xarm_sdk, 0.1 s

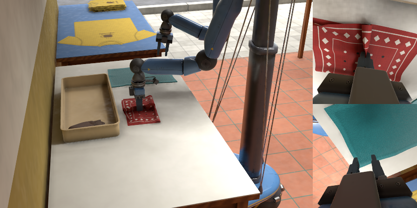R 377 -330 121, 15 0 -99, 99 0 15, 36. L 497 147 13, 1 0 -100, 16 -99 0, 2. Base. Camera 390 1801 909, 1 -88 -47, -100 0 -2
right.set_servo_cartesian([377.2, -329.9, 121.4, 171.5, -0.2, 89.8])
right.set_gripper_position(324)
left.set_servo_cartesian([497.0, 147.4, 13.4, 179.9, -0.3, 9.4])
left.set_gripper_position(20)
base.move(0.0, 0.0, 0.0)

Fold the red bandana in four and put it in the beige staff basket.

right.set_servo_cartesian([377.9, -329.8, 121.1, 171.6, -0.2, 89.8])
left.set_servo_cartesian([496.2, 147.6, 13.1, 179.9, -0.3, 9.4])
left.set_gripper_position(17)
base.move(0.1, 0.0, 0.0)
